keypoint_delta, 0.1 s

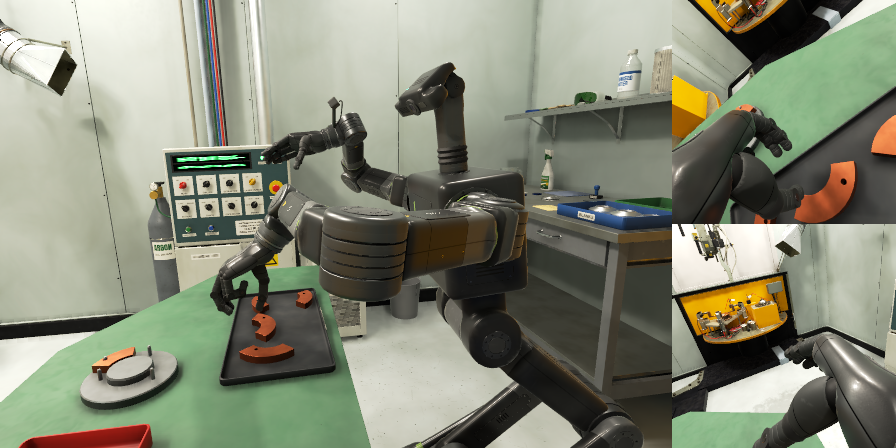R -152 33 1039, -59 59 -55, -79 -27 56, 96, tips 15 -12 123, 21 106 124, 4 106 125, -13 107 122, -28 104 102. L -194 304 695, -1 100 0, 99 1 10, 42, tips 15 -18 124, 24 -75 125, 6 -76 125, -10 -40 66, -21 -39 59. Base. Camera 371, -1 21 98, 100 4 0

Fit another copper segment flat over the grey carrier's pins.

R500500501 L531509519497499508509501491t500500500i500500500m500500500r500500499l500500500 B500500500
